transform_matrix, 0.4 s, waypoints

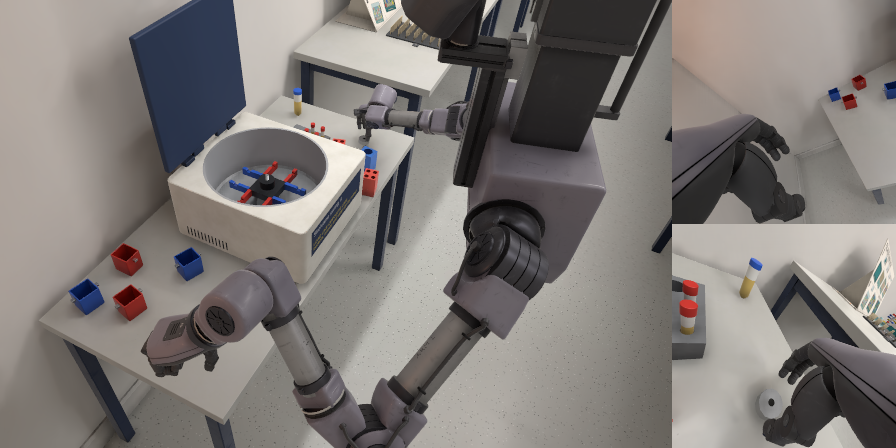R 374 -764 49, 0 1 -100, 41 -91 -1, 56, tips 15 11 124, 24 83 125, 5 82 125, -11 40 66, -27 38 59. L 505 401 399, 0 0 -100, -100 0 0, 55, tips 15 -12 124, 24 -82 125, 5 -82 125, -11 -40 66, -27 -37 59. Base. Camera 213 812 1183, 11 -69 -71, -98 -19 4
right matrix: 0.911 0.413 0.000 0.374 0.413 -0.911 0.007 -0.764 0.003 -0.007 -1.000 0.049; gripper: 0.056; thumb: 0.015 0.011 0.124; index: 0.024 0.083 0.125; middle: 0.005 0.082 0.125; ring: -0.011 0.040 0.066; little: -0.027 0.038 0.059
left matrix: 0.003 -1.000 -0.003 0.505 -1.000 -0.003 0.002 0.401 -0.002 0.003 -1.000 0.399; gripper: 0.055; thumb: 0.015 -0.012 0.124; index: 0.024 -0.082 0.125; middle: 0.005 -0.082 0.125; ring: -0.011 -0.040 0.066; little: -0.027 -0.037 0.059
base: 0.000 0.000 0.000

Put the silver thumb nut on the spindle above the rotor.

right matrix: 0.911 0.413 -0.002 0.375 0.413 -0.911 -0.001 -0.764 -0.002 0.000 -1.000 0.043; gripper: 0.057; index: 0.024 0.082 0.125; little: -0.027 0.037 0.059
left matrix: 0.003 -1.000 -0.003 0.505 -1.000 -0.003 0.001 0.401 -0.001 0.003 -1.000 0.399; thumb: 0.014 -0.012 0.124
